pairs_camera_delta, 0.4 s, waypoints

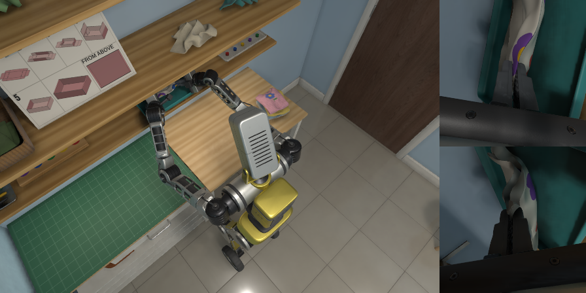R -213 -326 1424, -82 -2 58, 36 77 53, 3. L -315 -245 1381, -15 -52 84, 36 77 53, 4. Base. Camera 2303, -3 -50 -86

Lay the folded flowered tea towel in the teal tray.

R: position x=+6 y=+12 z=+7 rotation rx=-2.3 ry=+2.1 rz=-1.2 grip=-3 | L: position x=+6 y=+12 z=+8 rotation rx=-2.8 ry=+1.8 rz=-1.0 grip=-4 | base forward=+0 left=+0 turn_left=+0.0
